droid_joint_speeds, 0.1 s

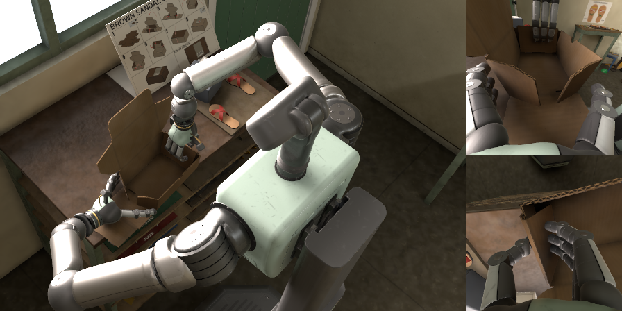R joints 89 28 -110 99 -69 -4 73, 503 -131 902, 1 0 -100, 4 100 0, 18, tips 0 -22 144, 23 10 145, 0 13 144, -23 16 145. L joints 48 44 -86 73 -22 53 122, 504 81 879, -4 -98 -20, -100 4 0, 126, tips 0 88 137, 23 -88 139, 0 -87 139, -23 -87 139. Torso joints 813. Base. Camera -224 608 2348, 34 -47 -81, -74 -67 8

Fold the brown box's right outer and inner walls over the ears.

[0.00, 0.00, 0.00, 0.01, 0.00, 0.00, 0.00, 0.98, 0.000, 0.000, 0.000, 0.000, 0.000, 0.000, 0.000, 0.000, 0.000, 0.000, 0.000, 0.000, -0.21, 0.14, 0.21, 0.27, 0.15, -0.27, 0.11, 0.00, 0.000, 0.000, 0.000, 0.000, -0.019, -0.014, 0.000, 0.000, 0.000, 0.000, 0.000, 0.000, 0.000, 0.000, 0.000, 0.00]
